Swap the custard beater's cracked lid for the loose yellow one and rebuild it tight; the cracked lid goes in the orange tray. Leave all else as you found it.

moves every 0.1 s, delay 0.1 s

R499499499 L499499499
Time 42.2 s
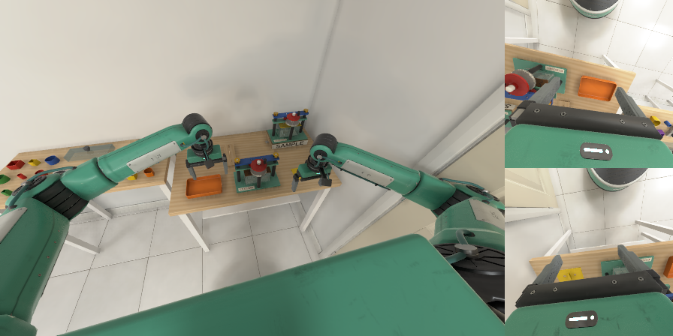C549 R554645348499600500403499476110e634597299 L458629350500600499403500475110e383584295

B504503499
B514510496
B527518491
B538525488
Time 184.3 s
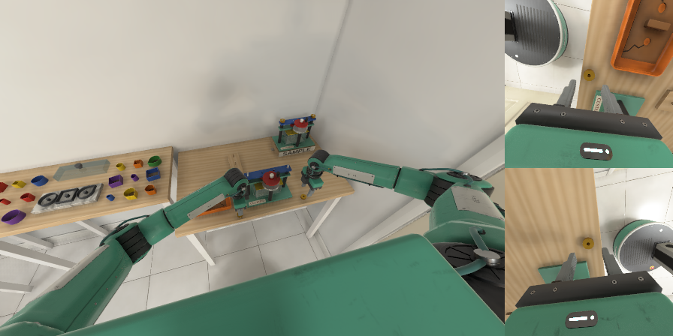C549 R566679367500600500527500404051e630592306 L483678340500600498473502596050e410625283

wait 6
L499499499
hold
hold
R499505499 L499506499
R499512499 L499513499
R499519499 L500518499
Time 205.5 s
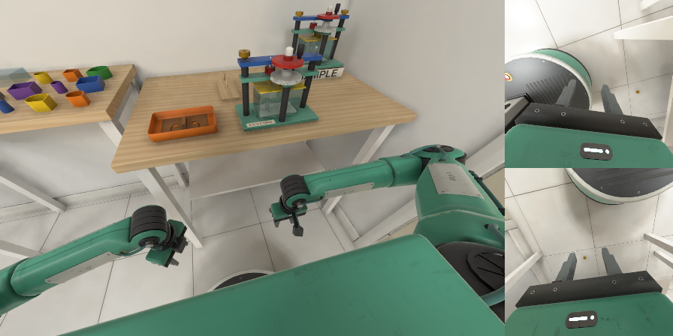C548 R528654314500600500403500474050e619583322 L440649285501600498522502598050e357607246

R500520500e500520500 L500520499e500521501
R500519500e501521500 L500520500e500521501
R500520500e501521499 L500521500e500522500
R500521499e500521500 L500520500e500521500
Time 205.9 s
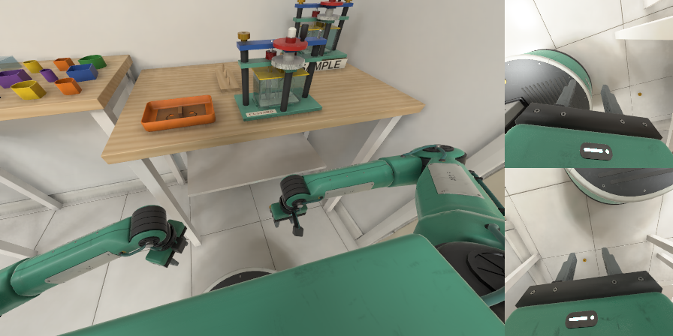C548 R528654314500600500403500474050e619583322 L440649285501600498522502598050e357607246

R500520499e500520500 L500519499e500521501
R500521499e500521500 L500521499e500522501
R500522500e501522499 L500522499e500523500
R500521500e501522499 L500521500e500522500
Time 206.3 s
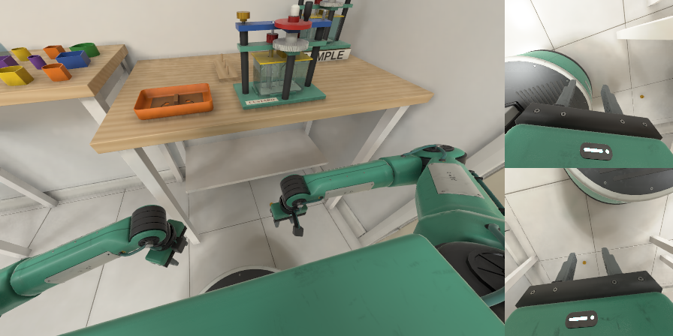C548 R528654313500600500403500474050e619582322 L440649285501600498522502598050e357607246

R500521500e500521499 L500521500e500521500
R500520499e500520500 L500520500e500520501
R500519499e500520500 L500519499e500521501
R500519499e501521500 L500519499e500522501
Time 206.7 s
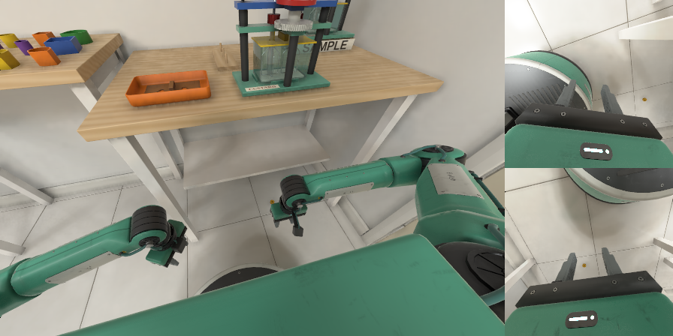C548 R528655314500600500403500474050e619583322 L440649285501600498522502598050e357607246

R500521500e501522500 L500522500e500522500
R500521500e500522500 L500522500e500522500
R500522500e500522500 L500522499e500522500
R500521499e500521500 L500520499e500522501
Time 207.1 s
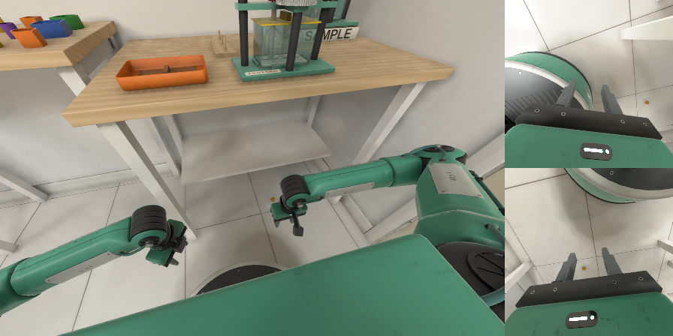C548 R528654314500600500403500474050e619583322 L440649285501600498522502598050e357607246

R500522499e500522500 L500522500e501523500
R500521500e500522499 L500521500e501522500
R500520500e500521499 L500520500e500521501
R500519500e501520500 L500518500e500520502
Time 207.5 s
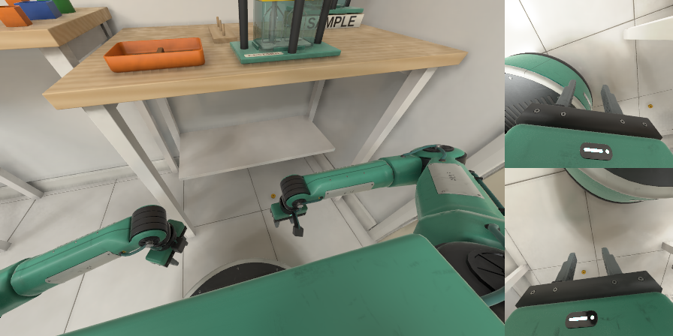C548 R528654314500600500403500474050e619583322 L440649285501600498522502598050e357607246

R500516499e501519500 L500517499e500520502
R500512500e501516500 L500513499e500517502
R500508500e501510500 L500508500e500511502
hold
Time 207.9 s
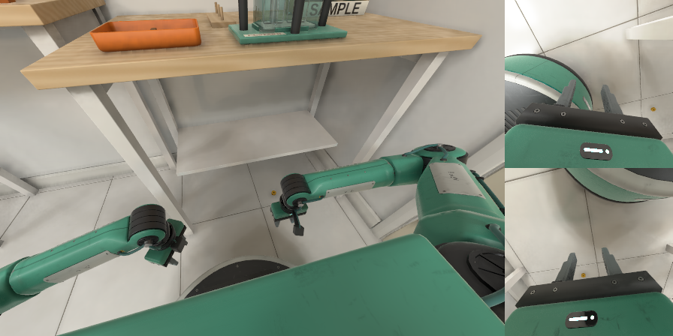C548 R528653314500600500403500474050e620582322 L440648285501600498522502598050e356607247

hold
hold
L500501499
hold
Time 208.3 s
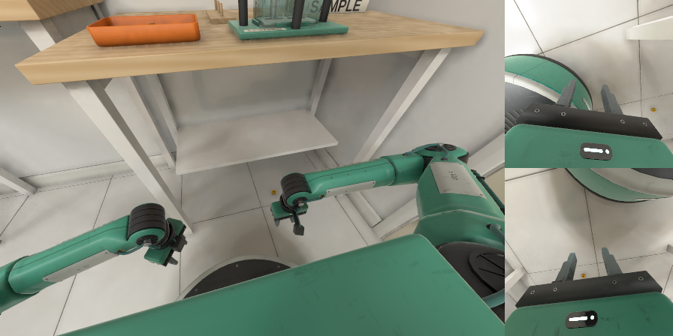C548 R528652314500600500403500474050e620582322 L440647285501600498522502598050e356607247

hold
R501505504
R501512509
R502521517
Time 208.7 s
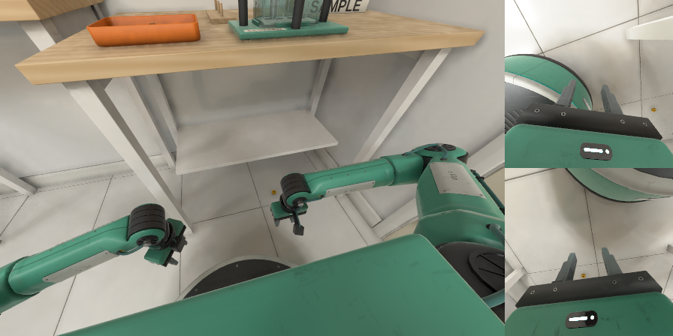C548 R528653314500600500403500474050e619582322 L440647285501600498522502598050e356607247

R503529524
R504534529
R504536530
R505537530
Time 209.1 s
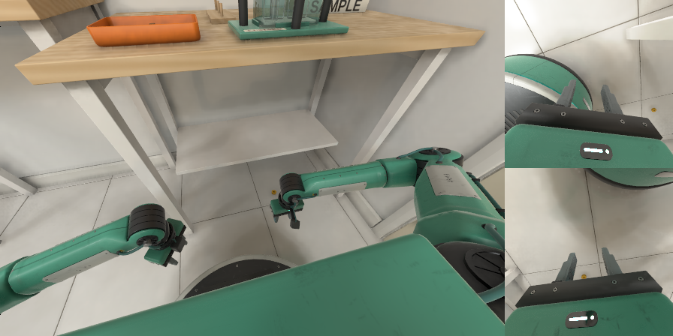C548 R529665324500600499403500474050e619585321 L440647285501600498522502598050e356607247

R505537531
R504536531
R504536531
R504535531
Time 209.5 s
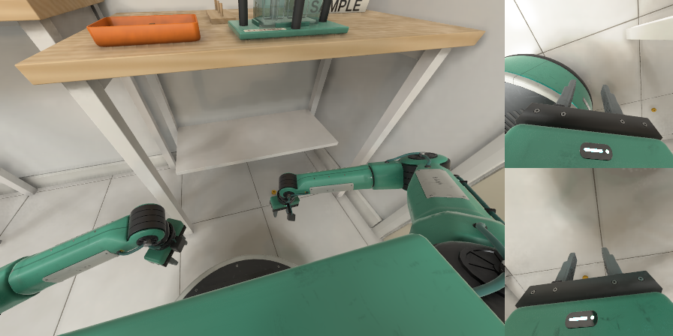C548 R531681337500600499403500474050e616590322 L440647285501600498522502598050e356607247

R504535532
R503532535501499500500
R503529536
R502524538
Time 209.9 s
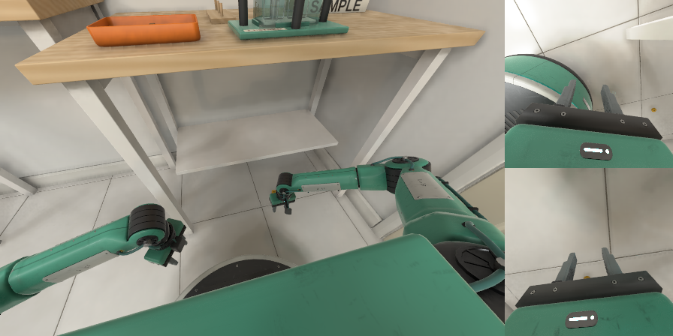C548 R532696351500600499404500474050e609596324 L440647285501600498522502598050e356607247

R501521538
R501518539
R501516539
R501512533
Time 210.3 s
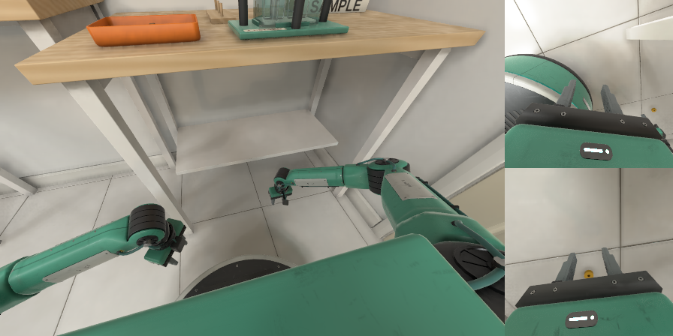C549 R533706367500600500404500473050e600600327 L440647285501600498522502598050e356607247

R501508524
R501504513
hold
hold
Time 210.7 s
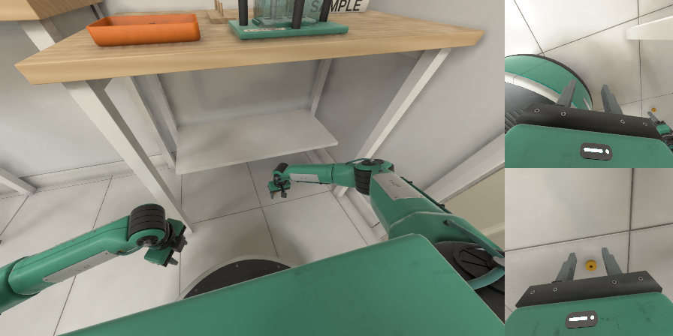C549 R533710378500600500404500473050e593603328 L440647285501600498522502598050e356607247

R500499500
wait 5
R501500501
hold
hold
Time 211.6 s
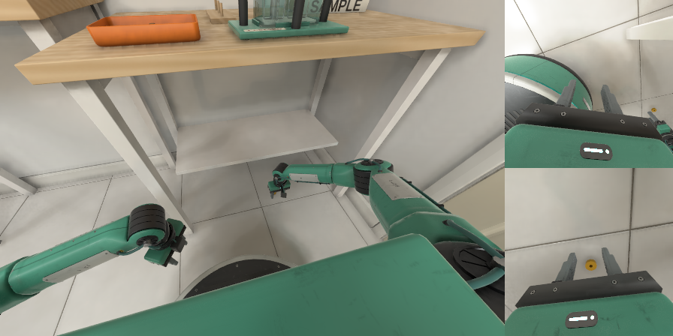C549 R533710378500600500404500473050e593603329 L440647285501600498522502598050e356607247

hold
R500499500
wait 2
R499505503
R499512507
R498517509
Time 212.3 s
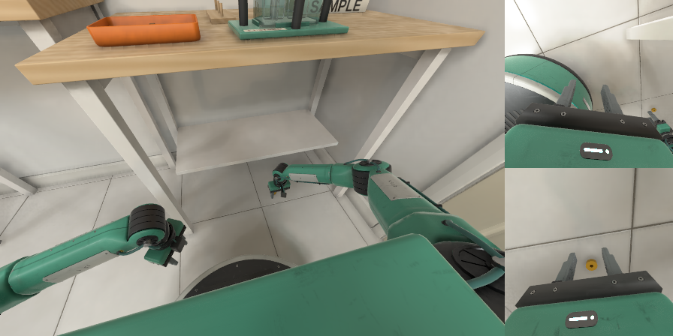C548 R533712379500600500404500473050e592603329 L440647285501600498522502598050e356607247

R498517510
R498514510
R498509510
R498505511
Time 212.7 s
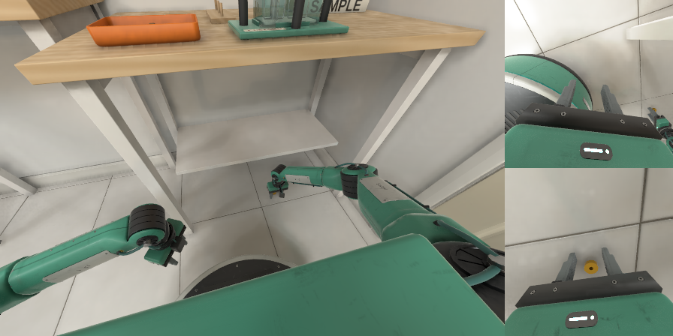C549 R532719383500600500404500473050e585608328 L440647285501600498522502598050e356607247

R497502510
R498501510
R497500510
R497500509
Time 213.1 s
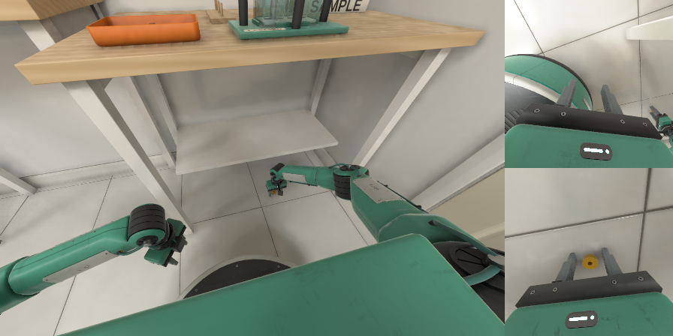C549 R531720387500600500404500473050e579610329 L440647285501600498522502598050e356607247

R498500508
R499500505
hold
R500499500
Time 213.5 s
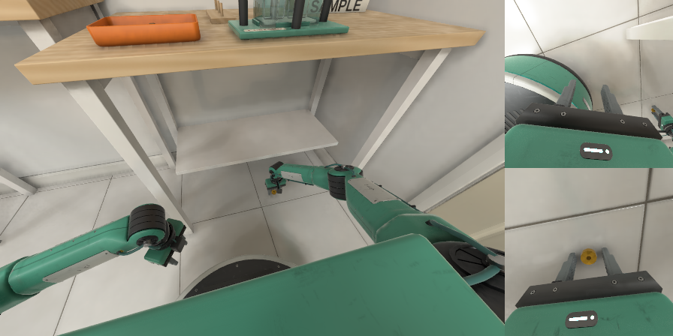C549 R530721391500600500404500473050e575611329 L440647285501600498522502598050e356607247

R500499500500500500460
R500499500500500500460
R500499500500500500460
hold
hold
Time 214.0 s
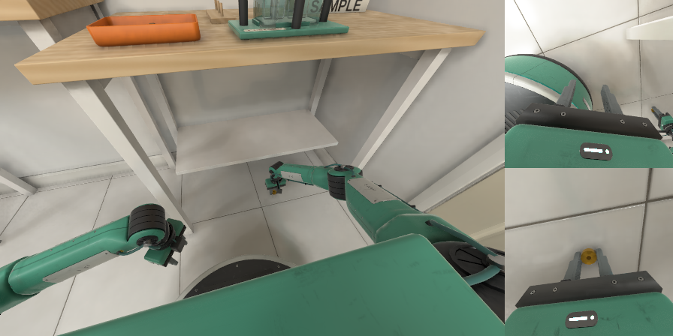C549 R530721391500600500404500473029e575611329 L440647285501600498522502598050e356607247

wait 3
R501497497
R501495494
R503493490
R503493485
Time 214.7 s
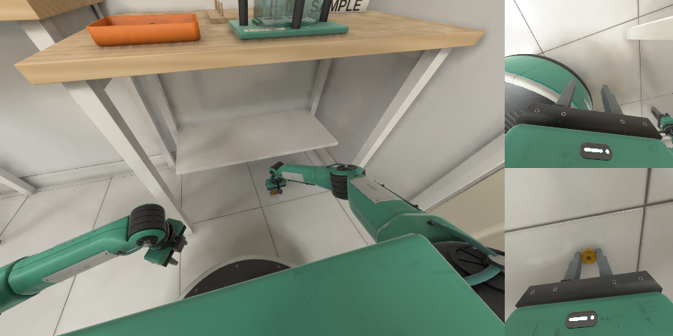C549 R531720389500600500404500473029e577610329 L440647285501600498522502598050e356607247

R504492481
R504492479
R503490478
R502487476
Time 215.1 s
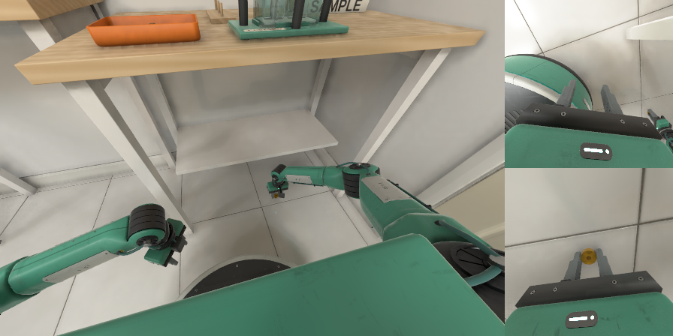C549 R532717382500600500404500473029e586607329 L440647285501600498522502598050e356607247

R501482472
R501478467
R500475464e526484497
R499473463
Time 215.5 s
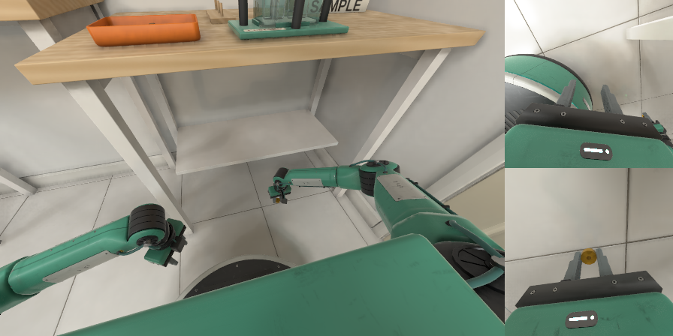C549 R533709368500600500404500473029e597603327 L440647285501600498522502598050e356607247

R499472464
R499470465
R498467466
R497465466
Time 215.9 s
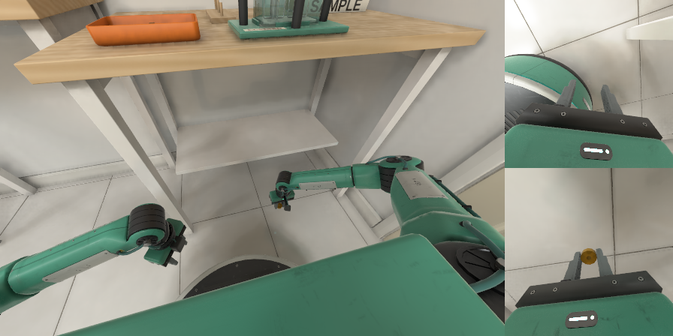C549 R533697353500600500404500473029e607596325 L440647285501600498522502598050e356607247

R496462468
R496461469
R496460470
R496460470
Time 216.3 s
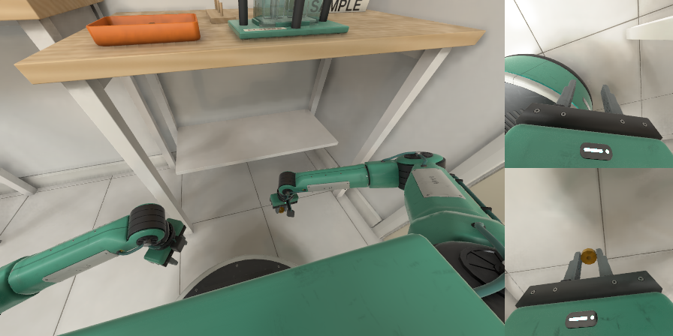C548 R531681339500600500404500473029e615590323 L440647285501600498522502598050e356607247

R496460470
R496460469
R495460470
R496461470
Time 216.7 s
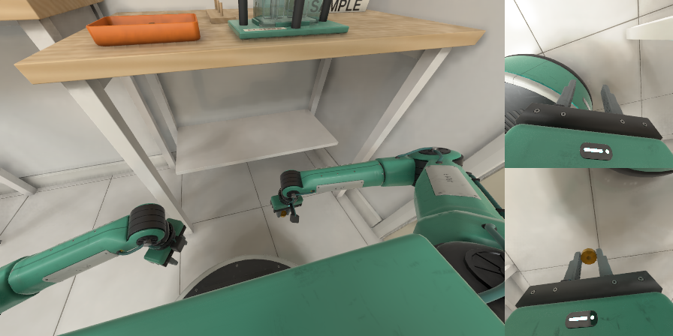C548 R530666328500600500404500473029e619584322 L440647285501600498522502598050e356607247

R497465473e502489502
R497470477e499489504
R497477483
R498485488
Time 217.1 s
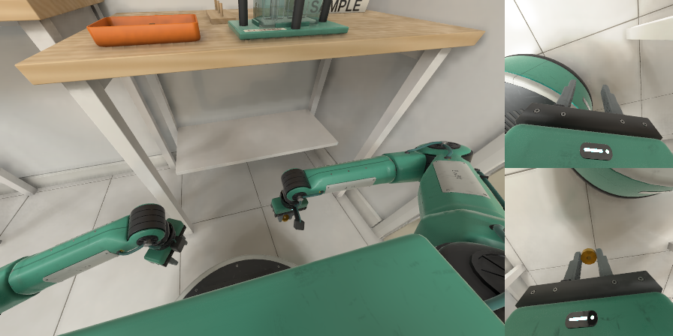C548 R528650316500600500404500473029e620580322 L440647285501600498522502598050e356607247

R499492494
hold
hold
hold
R500499500 L500499500
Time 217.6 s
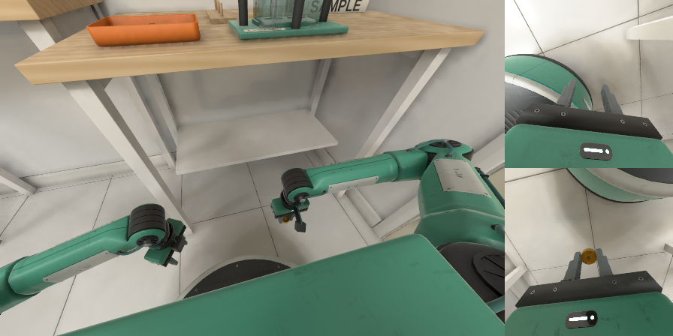C548 R528648314500600500404500473029e620579323 L440647285501600498522502598050e356607247

R500496500 L500496500
R500493500e501493499 L500493500e501494500
R500489500e501489499 L500489500e501490500
R500486499e500486500 L500486499e500486500
R500484499e500484500 L500484499e500484500
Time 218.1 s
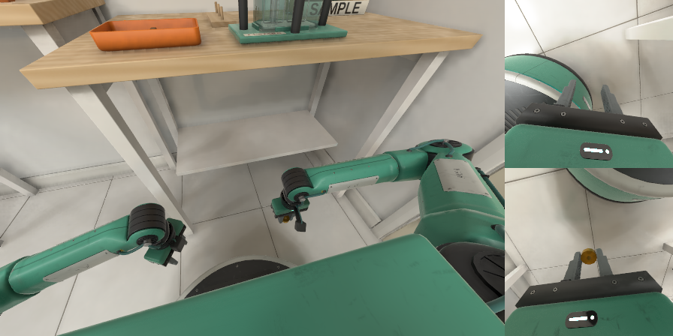C549 R528647314500600500404500473029e620578323 L440647285501600498522502598050e356606247

R500480500e500480500 L500480500e500481500
R500477500e501479500 L500478500e501479501
R500474500e501478500 L500475500e500479502
R500474499e501478500 L500474499e500479502
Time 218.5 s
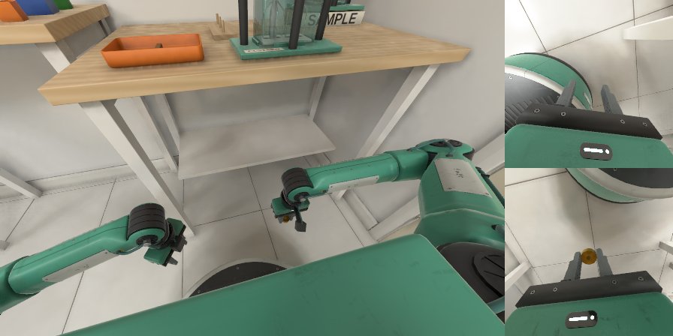C548 R528647314500600500404500473029e620578323 L440647285501600498522502598050e356607247

R500477499e500479500 L500477499e500480501
R500480500e500480500 L500480500e501481500
R500480500e500480500 L500480500e501480500
R500480499e500480500 L501480499e500479500
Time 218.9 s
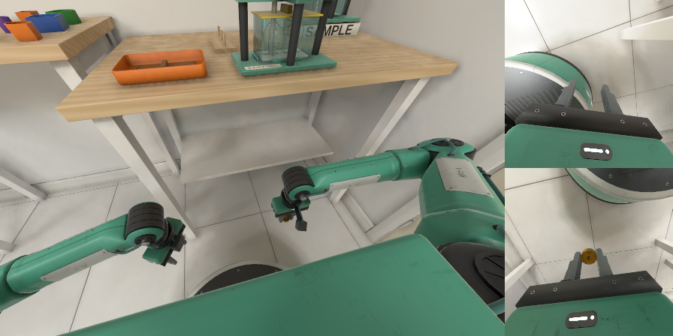C548 R528645314500600500404500473029e620577323 L440645285501600498522502598050e356605247

R500479499e500479500 L500479499e500479500
R500478500e500479500 L500478500e500479501
R500478500e500480500 L500479500e500480500
R500480500e500480500 L500480500e500480500
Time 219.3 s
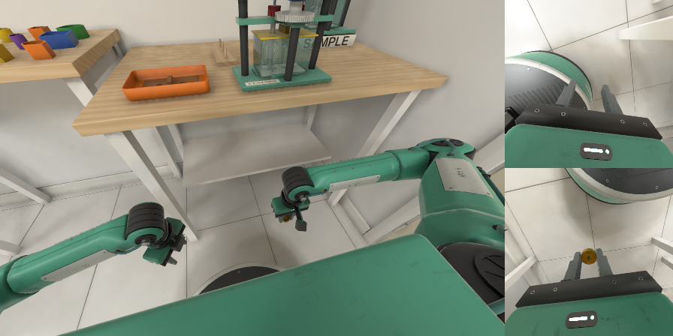C548 R528646314500600500404500473029e620578323 L440646285501600498522502598050e356606247

R500479499e500479500 L500479499e500480500
R500478499e500479500 L500479499e500480500
R500478500e500480500 L500479500e500480500
R500479500e500480500 L500479500e500480500
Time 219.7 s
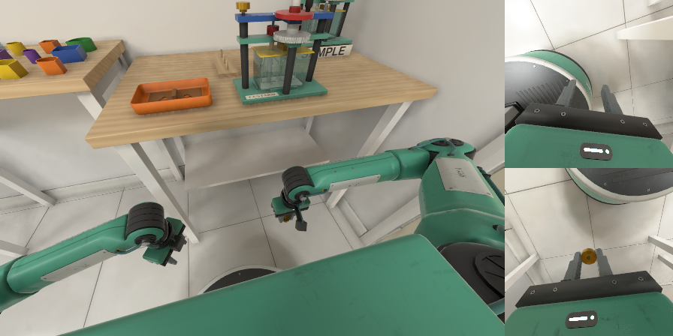C548 R528646314500600500404500473029e620578323 L440646285501600498522502598050e356606247

R500480499e500480500 L500479499e500480500
R500479499e500480500 L500479499e500480500
R500479500e500480500 L500480499e500480501
R500481500e500481500 L500481500e500481500
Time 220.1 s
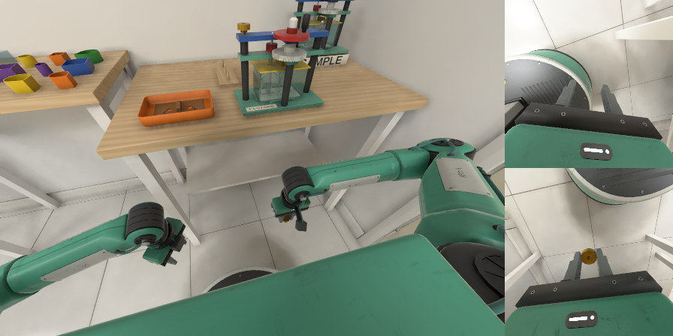C548 R528646314500600500404500473029e620578323 L440645285501600498522502598050e356606247

R500481499e500481500 L500481500e501481500
R500480499e500480500 L500480500e501480500
R500477499e500479500 L500478499e500479501
R500479500e500480500 L500480499e500480500
